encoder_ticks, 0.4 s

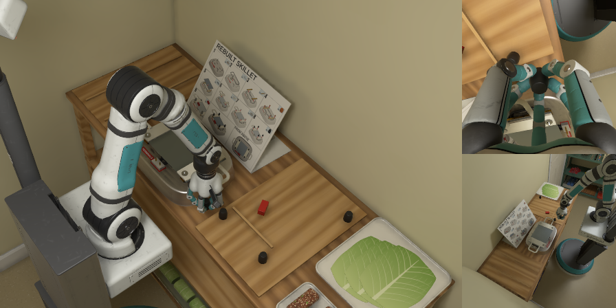R joints -5 12 142 -1 27 -100, 384 29 121, -1 -1 -100, -27 96 0, 23, tips 0 -20 146, 19 -6 146, 12 16 146, -11 16 146, -18 -6 146. Torso joints 774. Base. Camera -269 -794 1556, 44 49 -75, 77 -64 4
1990,2185,3659,2042,2352,913,23,0,-20,146,19,-6,146,12,16,146,-11,16,146,-18,-6,146,774,0,0,2048

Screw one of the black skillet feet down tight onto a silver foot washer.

1842,2165,3613,2050,2413,509,8,0,-4,138,-2,1,133,-3,-3,132,2,-3,133,3,1,133,774,0,0,2048
